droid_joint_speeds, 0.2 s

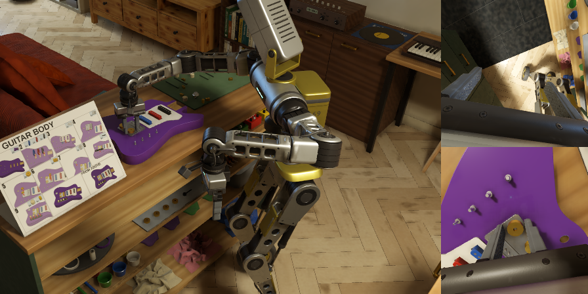R joints 78 32 -78 67 -101 92 -68, 558 -221 66, 0 0 -100, 98 20 0, 35. L joints -15 111 23 99 111 -92 17, 379 432 236, 0 0 -100, 0 -100 0, 110. Torso joints 425. Base. Camera 634 1447 1189, -21 -78 -59, -97 23 4

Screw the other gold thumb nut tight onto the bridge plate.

[0.02, 0.01, -0.05, 0.01, 0.03, -0.02, -0.99, 0.68, 0.00, 0.00, 0.00, 0.00, 0.00, 0.00, 0.00, 0.00, 0.000, 0.000, 0.000, 0.00]
